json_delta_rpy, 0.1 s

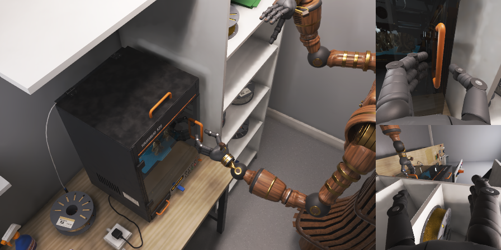R 579 72 751, 11 90 -41, 6 41 91, 126, tips 0 -75 145, 23 74 147, 0 74 147, -23 74 147. L 700 372 304, 96 -20 17, -20 -98 0, 44, tips 0 32 145, 23 -30 146, 0 -30 146, -23 -30 146. Camera 140 1212 1611, 39 -51 -77, -82 -57 -3

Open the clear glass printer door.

{"left": {"position": {"x": 1.3, "y": -0.4, "z": 0.8}}}
